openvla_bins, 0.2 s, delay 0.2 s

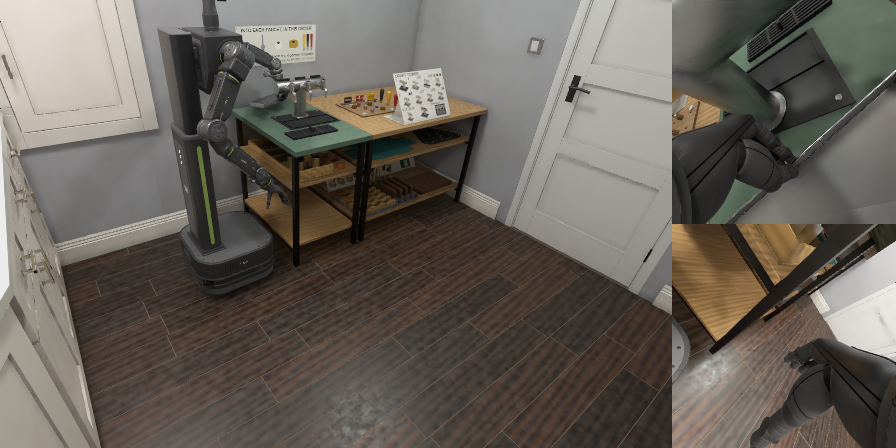R -293 -95 1905, 0 93 38, 71 -27 65, 81, tips 13 -10 103, 18 89 104, 3 90 105, -11 90 102, -24 88 86. L -345 -763 2387, -28 71 65, -80 -54 25, 0, tips 14 -31 104, 18 -42 105, 3 -42 104, -10 -41 102, -22 -38 91. Base. Camera 1515, 5 -84 -55

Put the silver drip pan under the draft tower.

128 128 128 128 128 128 255 128 128 128 128 128 128 128 128 128 128 128 128 128 128 128 129 113 117 128 121 122 0 128 128 128 128 128 128 128 128 128 128 128 128 128 128 128 128 128 128
